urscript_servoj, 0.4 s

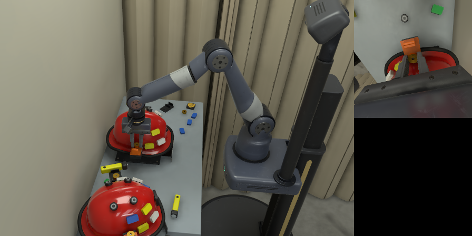R joints -11 40 76 1 64 97, 552 100 152, 0 1 -100, 100 6 0, 22. Torso joints 495. Base. Camera 362 1166 1125, 2 -79 -61, -100 -7 5
servoj([-0.1950, 0.6934, 1.3260, 0.0124, 1.1150, 1.6975])
rq_move(203)
set_torso([0.495])
set_base([0.000, 0.000, 0.0000])

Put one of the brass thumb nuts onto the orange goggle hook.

servoj([-0.1958, 0.6913, 1.3320, 0.0119, 1.1055, 2.5650])
rq_move(252)
set_base([0.000, 0.000, 0.0002])
